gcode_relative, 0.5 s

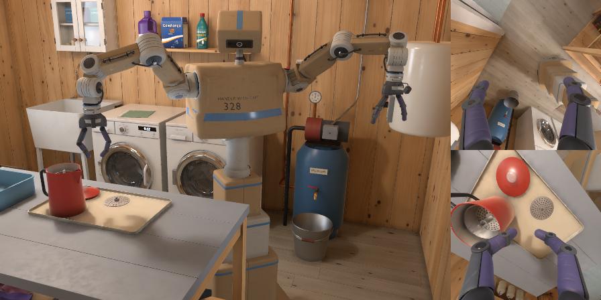R 224 -631 202, 1 -2 -100, 0 100 -2, 30, tips 0 -24 146, 0 23 147. L 448 452 295, 0 0 -100, 0 -100 0, 126, tips 0 75 146, 0 -74 147. Camera 1674 -678 649, -89 33 -30, 35 94 1

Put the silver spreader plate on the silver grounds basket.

T1 G91 G1 X-6.1 Y53.3 Z-90.1 A0.0 B0.0 C0.0 S30.0
T2 G91 G1 X-0.4 Y1.0 Z-0.2
